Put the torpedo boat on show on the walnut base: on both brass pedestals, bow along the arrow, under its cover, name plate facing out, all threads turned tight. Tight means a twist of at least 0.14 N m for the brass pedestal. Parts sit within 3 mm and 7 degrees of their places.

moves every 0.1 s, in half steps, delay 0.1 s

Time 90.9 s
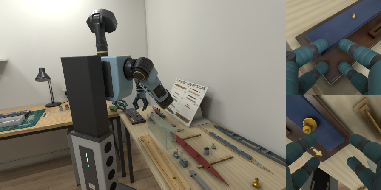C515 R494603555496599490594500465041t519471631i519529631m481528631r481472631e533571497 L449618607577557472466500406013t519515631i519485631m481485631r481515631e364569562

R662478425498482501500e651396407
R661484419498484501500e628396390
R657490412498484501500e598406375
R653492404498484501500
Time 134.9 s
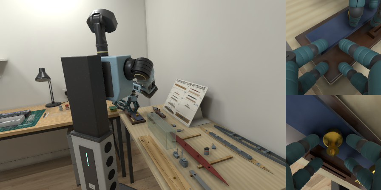C515 R468619585495599489588500453037t519474631i519527631m481526630r481474631e505561522 L449618607577557472466500406013t519515631i519485631m481485631r481515631e364569562

R504450499r500499500 L499502496
R512430499504496499500 L501480496
R527424499509490496500t500499500m500501500r500499500 L506454490501504502500t500505500i500495500m500494501r500508501
R559420497524478490500e573494487 L529436470501514502500m500494500r500507500
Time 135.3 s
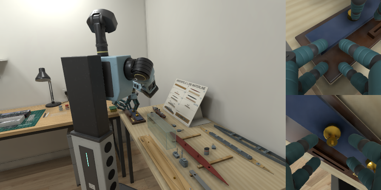C515 R469612585495599490589500454038t519473631i519527631m481527631r481473631e508560523 L449617607577557472466500406013t519515631i519485631m481485631r481517632e363568562

R592420495537468484500e604496471 L559432439502526501500m500496500r500503500
R620418492547458484500e628494452 L586438411503538503500t500502500r500500499
R632418492552452484500 L606444392503546503500
R637418493554450486500 L616456381501552504500
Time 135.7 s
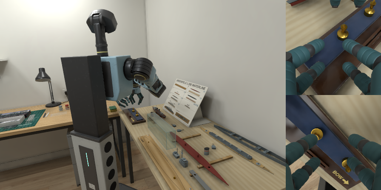C515 R484598586502599511596501471039t519472631i519527631m481528631r481473631e527559516 L459607598571559462452500412023t519520631i519480631m481480631r481521631e367568565

R637420495555452490500 L619468376501554504500r500499500
R635420496556452494500 L621480376503554503500
R633422496555452498500 L622492373505552503500
R631422497556454502500e594468368 L624500373505552503500
